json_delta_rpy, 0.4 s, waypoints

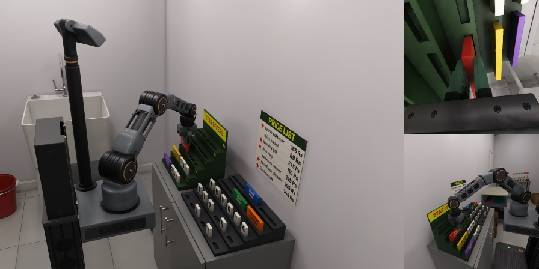R 480 379 158, 0 1 -100, -100 1 0, 11. Base. Camera -90 -1188 978, 35 84 -42, 93 -37 4

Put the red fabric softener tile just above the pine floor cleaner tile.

{"arm": {"position": {"x": 0.3, "y": -0.7, "z": -3.0}, "grip": 0.00}}
